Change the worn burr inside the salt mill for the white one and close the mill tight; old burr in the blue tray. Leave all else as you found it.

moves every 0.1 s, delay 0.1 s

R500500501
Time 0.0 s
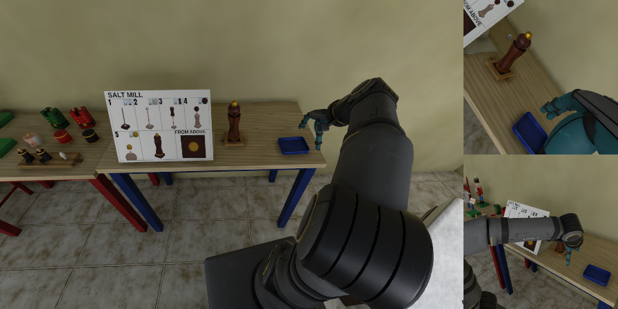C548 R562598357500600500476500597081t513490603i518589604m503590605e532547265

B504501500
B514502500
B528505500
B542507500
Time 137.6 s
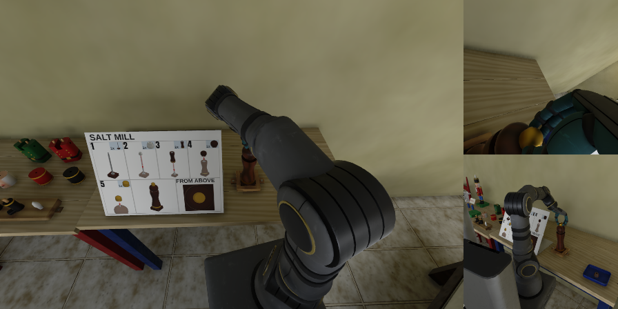C549 R515608358499600499591502541018t511523604i520554606m505553605e528549276

R502500502499554498500t503511497i499493498m500496498
R501500500499536498500t501504499i500497499m500498499
R501500500499521499500t500499500i500501500m500501500
Rt500499500m500501500
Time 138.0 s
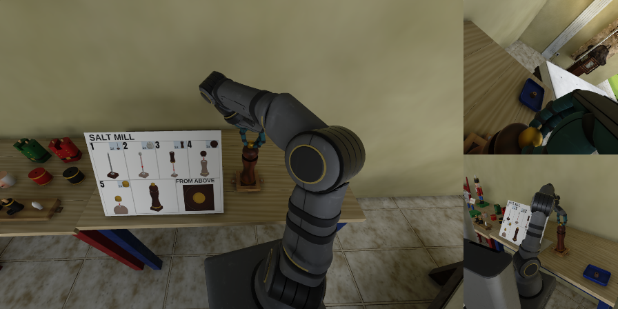C549 R515608358500600501598500480018t512523604i520554606m505553605e534555297

R501500500499501500500t500498500i499502500m500502500
R500500500499489500500t500498500i500502500m500502500
R500500500500477500500t501495500i500506500m500506500
R500500500500459500500i500506500m500508500
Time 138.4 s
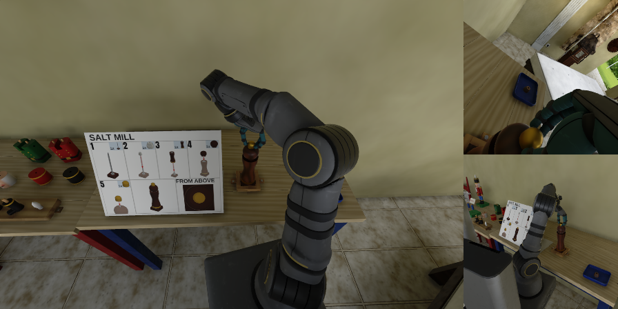C549 R515608358500600500597500474023t511521604i520557606m505556605e534556299

R501499500500443500500t501497500m500507500
R501499500500432500500i500501500m500503500
R500500500500426500500m500499500
R500501500500425499500
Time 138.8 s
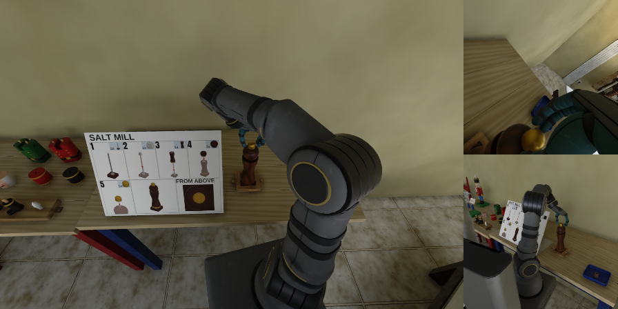C549 R515608358499600500597501525034t512517604i520562606m505564605e531550283

R501499501501424500500
R502497501502425500500
R502496502502425501500
R502497502502426501500
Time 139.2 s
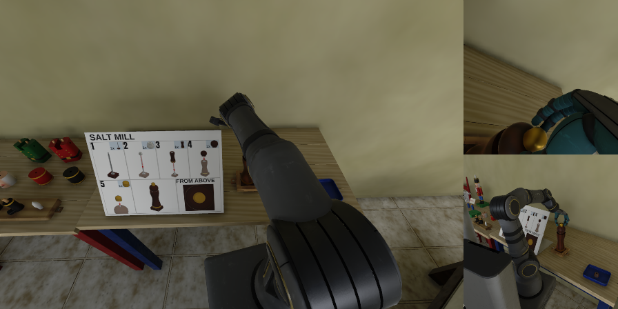C549 R515609358500600498549502587033t512517604i520562606m505562605e522550259

R501498502501427501500
R502499502501427501500t501500500
R501500502501426502500
R500500502500424502500
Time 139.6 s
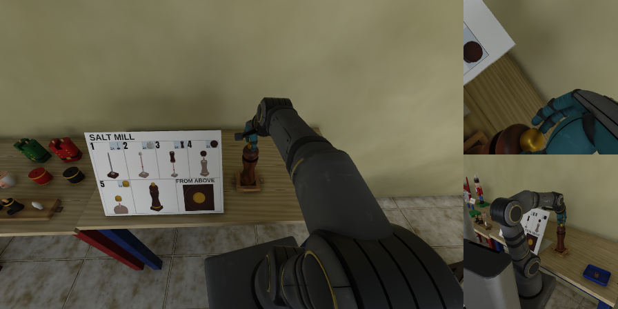C549 R515608358501600499473502596033t512517604i520562606m505562605e531549257

R499499503500423502500
R499499503500423502500
R500499502500424502500
R500500501500424502500
